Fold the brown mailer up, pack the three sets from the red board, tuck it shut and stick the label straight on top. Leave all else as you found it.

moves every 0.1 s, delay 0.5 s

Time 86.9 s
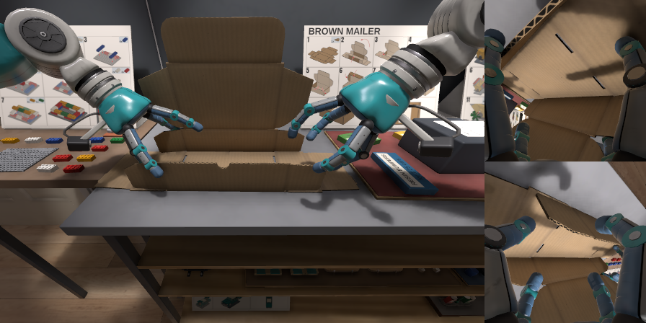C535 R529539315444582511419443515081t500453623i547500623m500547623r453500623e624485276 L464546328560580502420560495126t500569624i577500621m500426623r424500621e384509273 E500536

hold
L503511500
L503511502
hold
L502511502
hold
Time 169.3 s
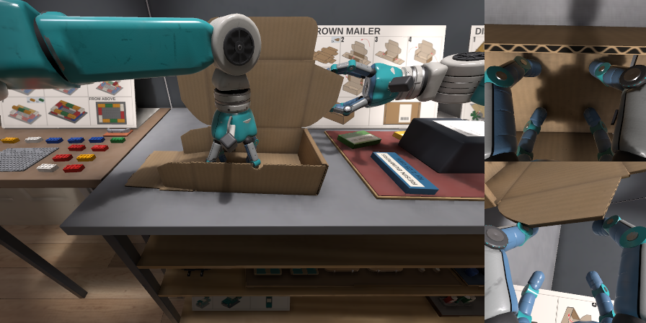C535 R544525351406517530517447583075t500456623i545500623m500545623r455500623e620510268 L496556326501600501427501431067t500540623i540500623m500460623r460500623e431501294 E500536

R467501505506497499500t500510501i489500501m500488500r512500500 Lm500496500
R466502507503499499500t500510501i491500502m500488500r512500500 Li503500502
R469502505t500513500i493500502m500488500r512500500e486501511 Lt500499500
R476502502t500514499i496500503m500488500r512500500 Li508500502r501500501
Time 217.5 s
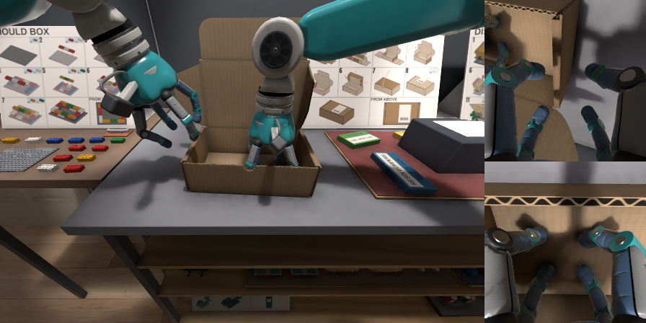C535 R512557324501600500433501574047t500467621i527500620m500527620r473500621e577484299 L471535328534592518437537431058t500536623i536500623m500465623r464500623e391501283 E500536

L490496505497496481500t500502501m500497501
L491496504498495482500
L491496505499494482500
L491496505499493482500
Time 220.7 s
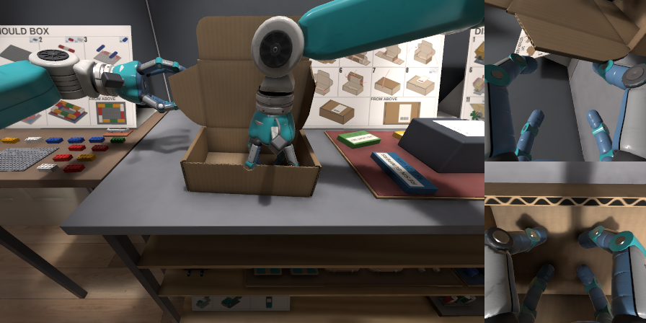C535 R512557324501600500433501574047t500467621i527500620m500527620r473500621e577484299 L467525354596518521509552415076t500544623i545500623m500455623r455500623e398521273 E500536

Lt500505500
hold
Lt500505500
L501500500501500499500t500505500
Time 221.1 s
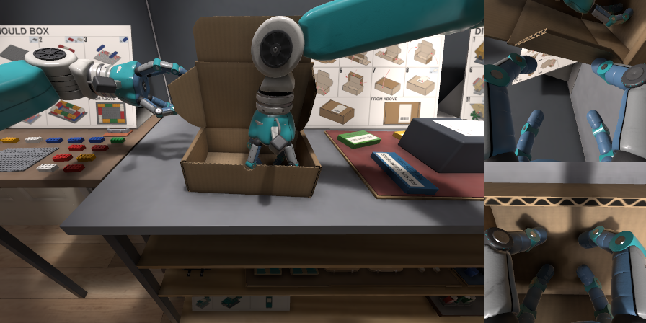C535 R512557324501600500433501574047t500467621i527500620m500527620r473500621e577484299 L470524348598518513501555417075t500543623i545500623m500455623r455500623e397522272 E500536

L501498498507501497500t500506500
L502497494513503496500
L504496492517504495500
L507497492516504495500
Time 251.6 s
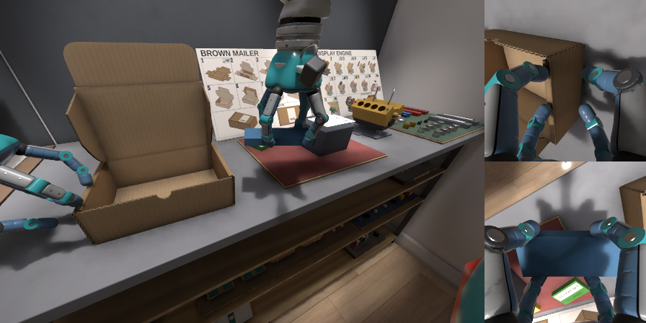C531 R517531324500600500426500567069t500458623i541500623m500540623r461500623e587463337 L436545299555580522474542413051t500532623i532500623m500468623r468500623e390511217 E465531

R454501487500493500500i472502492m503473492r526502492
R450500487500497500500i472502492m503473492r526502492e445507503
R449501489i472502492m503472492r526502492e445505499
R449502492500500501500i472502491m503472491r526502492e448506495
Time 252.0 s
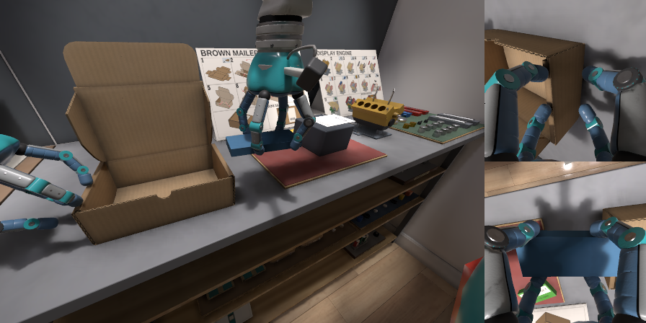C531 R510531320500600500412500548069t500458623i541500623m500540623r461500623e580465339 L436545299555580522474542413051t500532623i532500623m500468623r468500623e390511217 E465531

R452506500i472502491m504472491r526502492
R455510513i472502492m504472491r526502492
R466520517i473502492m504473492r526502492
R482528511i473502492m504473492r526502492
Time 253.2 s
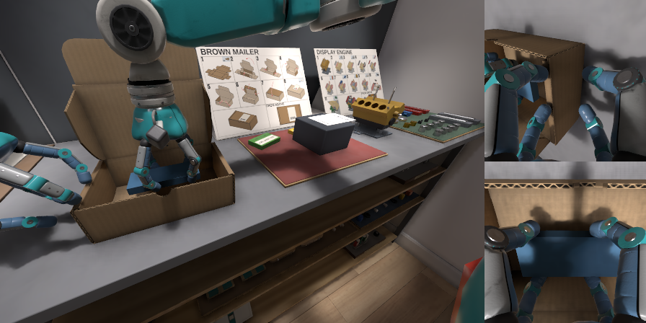C531 R466549319500600500408500539068t500458623i541500623m500540623r461500623e536479337 L436544299555580522474542413051t500532623i532500623m500468623r468500623e390511217 E465531

Ri473503492m504473491r525503492
Ri473503492m504473491r525503492
Ri473503492m504473491r525503492
R500499500500500500500i472503492m504473492r525503492 Li497500501
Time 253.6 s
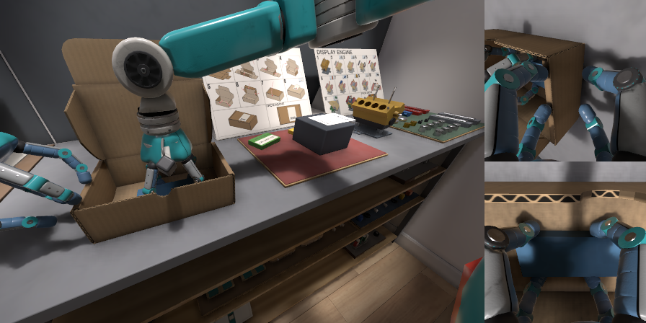C531 R466558319500600500408500539068t500458623i541500623m500540623r461500623e535485336 L436544299555580522474542413051t500532623i532500623m500468623r468500623e390511217 E465531

Ri472503492m504473492r525503492
Ri472503492m504473492r525503493
Ri473503492m504473492r525503493
Rt500515497i475502493m503476493r523502494
Rt500507499i488501498m502489498r511501498
Rt500499500i500500501m500500501r499500500
Rt500498500i501500500m500501500r498500500
Rt500497500i502500500m500502500r498500500
Rt500497500i503500500m500503500r497500500
Rt500493500i507500500m500508500r491500500
Ri508500500m500509500r490500500
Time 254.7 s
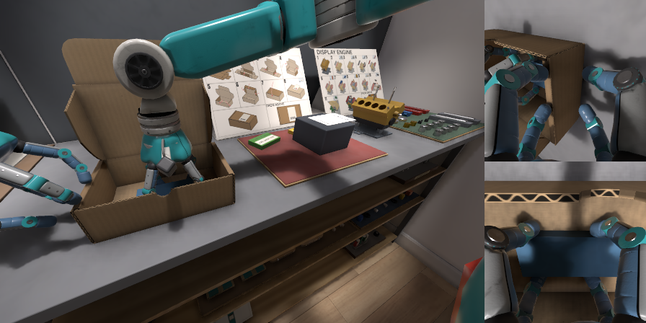C531 R466558319499600500408499539073t500456623i543500623m500542623r459500623e535485336 L436544299555580522474542413051t500532623i532500623m500468623r468500623e390511217 E465531

Rt500498500i508500500m500506500r490500500
Ri506500500m500502500
Rr499500500 Li497500500
Rm500499500r502500500
Ri501500500r503500500
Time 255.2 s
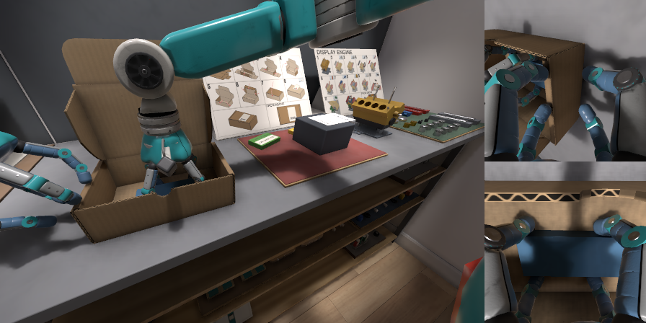C531 R466558319499600500408499539086t500449623i548500623m500549623r452500623e535485336 L436544299555580522474542413051t500532623i532500623m500468623r468500623e390511217 E465531

hold
Ri499500500
hold
R498484498500500499500i498500500
R495464495
R497452491i498500500 Lm500500499
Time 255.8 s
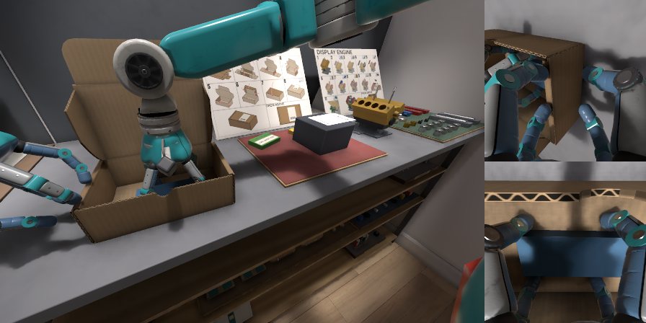C531 R466558319499600500408499539087t500450623i553500623m500550623r449500623e535485336 L436544299555580522474542413051t500532623i532500623m500468623r468500623e390511217 E465531

R506451488
R521459486
R536471484e528480509 Li497500500m500500501
R547480488500501500500 Lm500500501
R551485496
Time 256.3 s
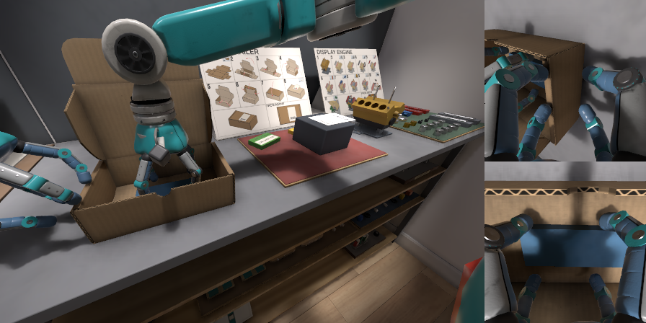C531 R465548317500600500408500539087t500450623i551500623m500550623r449500623e534478337 L436544299555580522474542413051t500532623i532500623m500468623r468500623e390511217 E465531

R552490505
R551493512
R550495517
R548496521499498500500t500498500i502500500m500502500r498500500
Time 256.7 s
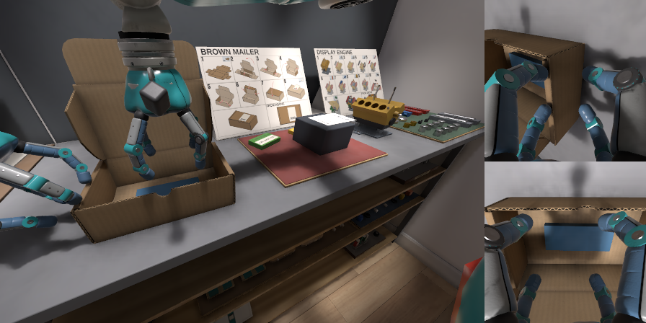C531 R474534312500600500408500539087t500450623i551500623m500550623r449500623e541471339 L436545299555580522474542413051t500532623i532500623m500468623r468500623e390511217 E465531

R541497530500496499500t500490500i510500500m500510500r490500500
R532498540500494499500
R520499548500492500500
R510500551500490500500e510497496
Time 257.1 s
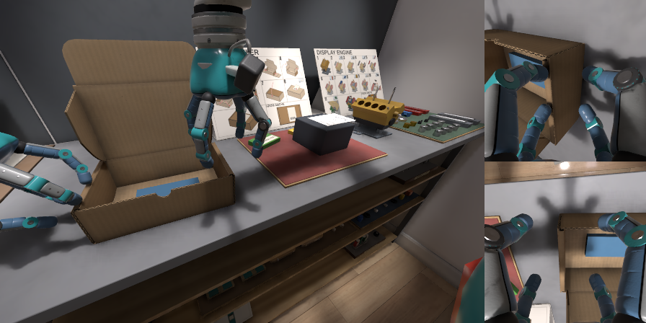C531 R498530315500600501408499540087t500450623i550500623m500550623r449500623e569466341 L436545299555580522474542413051t500532623i532500623m500468623r468500623e390511217 E465531

R503500553500490500500e498498500
R500501553500490500500
R500501553501489500500
R500501554501489500500 Li497500501
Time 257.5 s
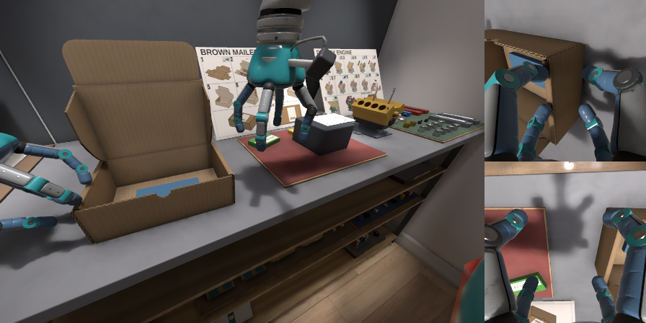C531 R514529329500600500406500534104t500441623i559500623m500558623r441500623e586463337 L436545299555580522474542413051t500532623i532500623m500468623r468500623e390511217 E465531

R500501553500489500500
R500501552500489500500
R501500537501492500500
R500499515
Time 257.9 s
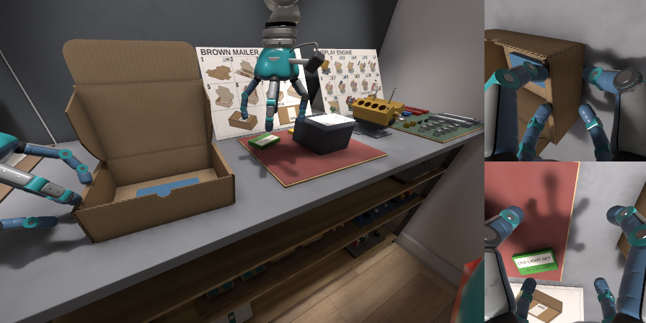C531 R515530352500600500402500519106t500440623i560500623m500560623r440500623e585463337 L436545299555580523474542413051t500532623i532500623m500468623r468500623e390511217 E465531

R500498502
hold
hold
R502512500
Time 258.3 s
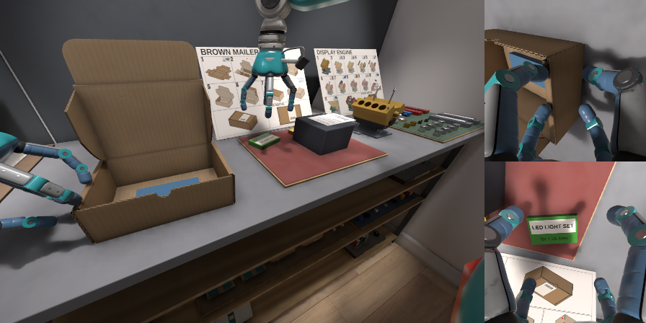C531 R515531374500600499400500504106t500440623i560500623m500560623r440500623e578467340 L436545299555580522474542413051t500532623i532500623m500468623r468500623e390511217 E465531

R503530500500499500500
R503540500
R501539500e495516501 Li497500500
R501534500
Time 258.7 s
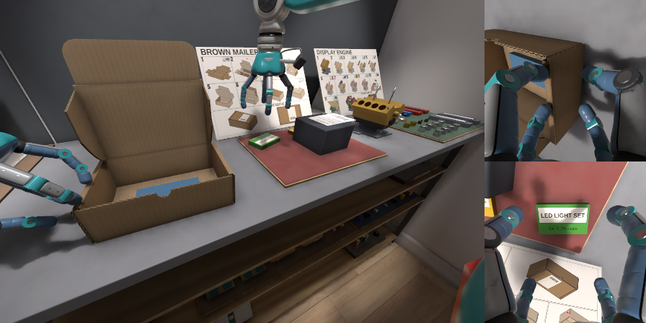C531 R515531376500600500400500502106t500440623i560500623m500560623r440500623e577467340 L436545299555580522474542413051t500532623i532500623m500468623r468500623e390511217 E465531

R500529499
R501522500
R501516500
R501509500
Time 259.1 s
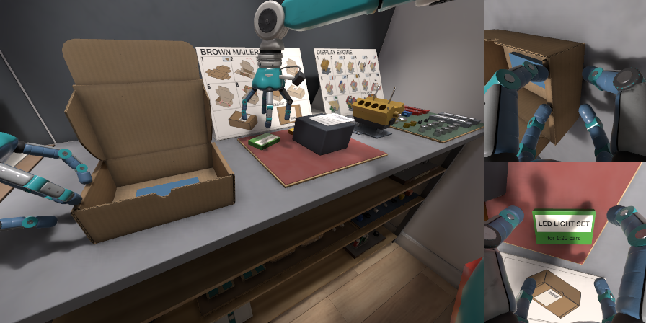C531 R516543376500600500400500501106t500440623i560500623m500560623r440500623e576473340 L436544299555580522474542413051t500532623i532500623m500468623r468500623e390511217 E465531

hold
R500500499
hold
Rt500503500i498500500m500498500r502500500
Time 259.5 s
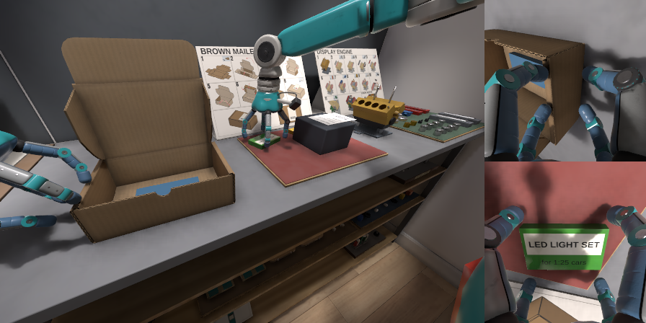C531 R516555376500600500400500501106t500440623i560500623m500560623r440500623e575478340 L436544299555580522474542413051t500532623i532500623m500468623r468500623e390511217 E465531

Rt500507500i494500500m500495500r505500500
Rt500506500m500495500r505500500
Rt500503500i494500500m500495500r505500500 Lm500500499
Ri494500500m500495500r505500500
Rt500501500i494500500m500495500r505500500
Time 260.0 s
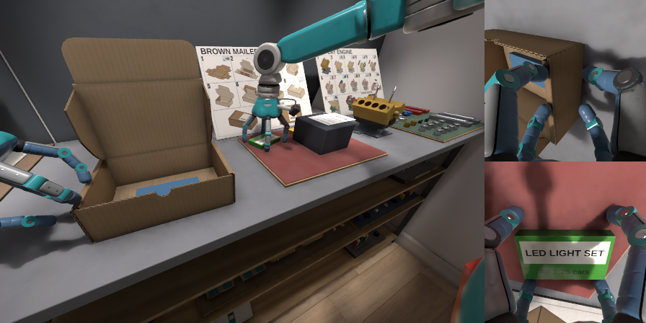C531 R516557376500600500400500501105t500441623i560500623m500559623r440500623e575479340 L436544299555580522474542413051t500532623i532500623m500468623r468500623e390511217 E465531

Rt500502500i494500500m500495500r505500500
Rt500503500i494500500m500495500r505500500 Lm500500501
Rt500504500i495500500m500495500r505500500
Rt500504500i495500500m500495500r505500500
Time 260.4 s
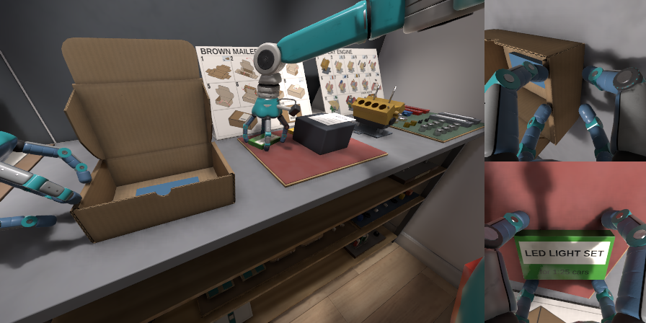C531 R516557376499600500400499501094t500446623i553500623m500553623r446500623e575479340 L436544299555580522474542413051t500532623i532500623m500468623r468500623e390511217 E465531

Rt500504500i499500500m500499500r505500500
Rt500503500r505500500
Rt500499500r500500501
Rt500505500i490500500m500490500r509500500
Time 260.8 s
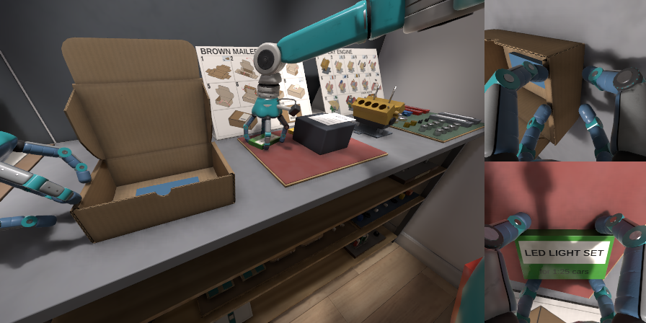C531 R516557376499600500400499501086t500449623i546500623m500548623r452500623e575479340 L436544299555580522474542413051t500532623i532500623m500468623r468500623e390511218 E465531

R500499500t500513499i479500497m500479497r520500497
Rt500521496i470500492m500470493r530500492
hold
Rt500518497r526500493
Rt500517497i472500493
hold
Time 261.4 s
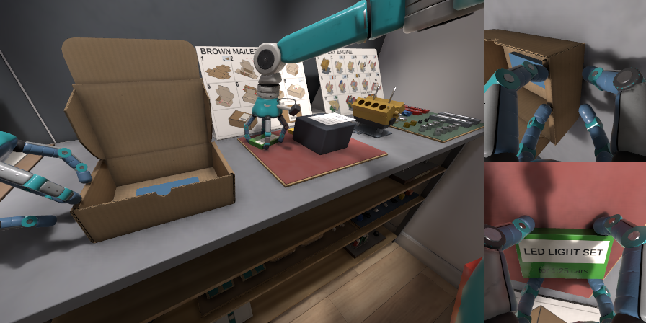C531 R516557376499600500400499501078t500453623i544500623m500545623r456500623e575479340 L436544299555580522474542413051t500532623i532500623m500468623r468500623e390511217 E465531

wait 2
R500487500
R500474500
R500461500
R500452499
R500448499
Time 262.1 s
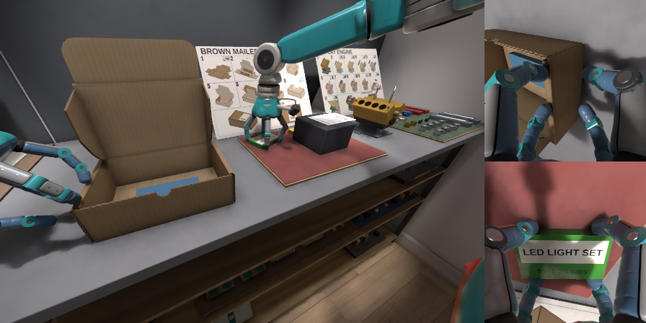C531 R516557376499600500400499501075t500456623i544500623m500545623r459500623e574479340 L436544299555580522474542413051t500532623i532500623m500468623r468500623e390511217 E465531

R500451499i472501493m501473494r526501493e504476499
R500469500i472501493m501473494r526501493
R500488500i472501493m502473493r526501493
Rt500515498i472501493m502473494r526501494
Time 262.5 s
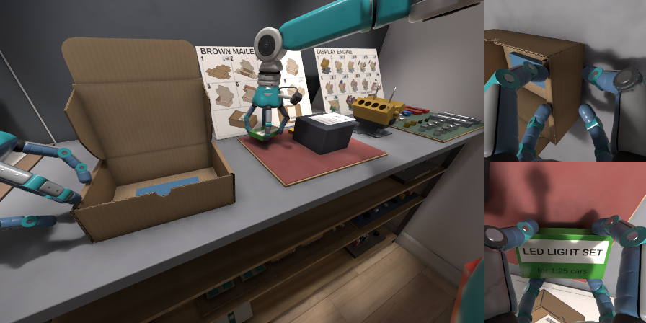C531 R516545376499600500400499501074t500456623i544500623m500544623r458500623e577472340 L436544299555580522474542413051t500532623i532500623m500468623r468500623e390511217 E465531

Ri472501493m502473494r526501494
R500499496i472501493m502473494r526501494
R499499477500504500500i472502493m502473494r526502493
R498500457500509500500i472502493m502473494r526502493
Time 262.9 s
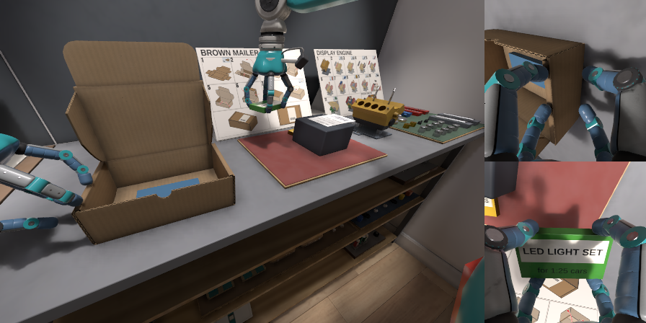C531 R516530376500600500400500501074t500457623i544500623m500544623r458500623e578467340 L436545300555580523474542413051t500532623i532500623m500468623r468500623e390511217 E465531

R498500447500511500500t500514497i472502493m502473494r526502493
R497500446500511500500i472502493m503473494r525502493 Lm500500499
R497500446500511500500i472502493m503473494r525502493
R497500446500511500500i472502493m503473494r526502493e504495498
